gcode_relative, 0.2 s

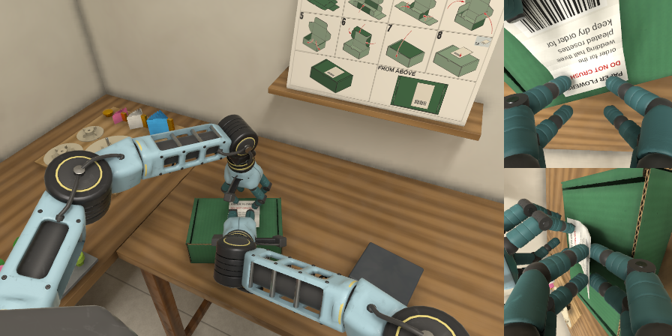R 548 209 865, 72 39 -57, -50 -27 -82, 0, tips 18 -7 131, 19 7 131, -19 8 131, -19 -7 131. L 642 251 854, 20 4 -98, -14 99 1, 34, tips 18 26 131, 19 -25 131, -19 -25 131, -19 26 131. Base. Camera 98 -92 1509, 64 39 -66, 50 -87 -3

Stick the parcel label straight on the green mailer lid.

T1 G91 G1 X0.7 Y-0.2 Z0.0 A0.0 B0.0 C0.0 S6.0
T1 M100 (thumb) 0.0 -4.5 0.3
T1 M100 (index) 0.0 4.6 0.4
T1 M100 (middle) 0.0 4.7 0.4
T1 M100 (ring) 0.0 -4.6 0.4
T2 G91 G1 X0.0 Y0.0 Z0.0 A0.0 B0.0 C0.0 S36.2
